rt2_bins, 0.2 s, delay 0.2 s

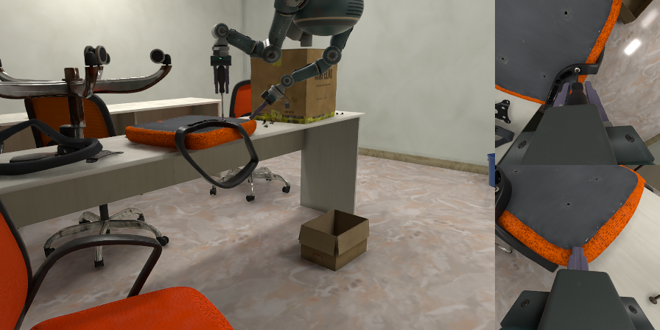R 305 131 832, 46 53 -71, 76 -65 0, 0. L 239 354 969, 0 0 -100, -68 -74 0, 30. Camera -1031 1351 1075, 72 -64 -25, -67 -74 -1

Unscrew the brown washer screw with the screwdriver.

0 128 128 128 128 128 128 255 129 127 127 128 128 108 254
